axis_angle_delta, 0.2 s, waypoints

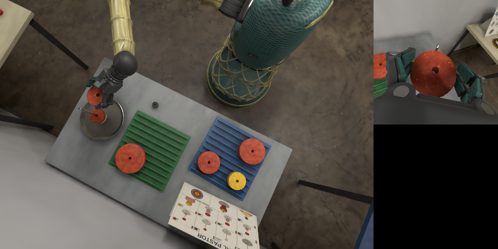R 808 -485 326, 65 -42 -63, -54 -84 0, 93. Base. Camera 815 -28 1229, -11 -8 -99, -51 86 -1

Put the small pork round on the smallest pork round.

position: 1.1 -0.7 0.0; gripper: 9.0
base: 0.0 0.0 0.0
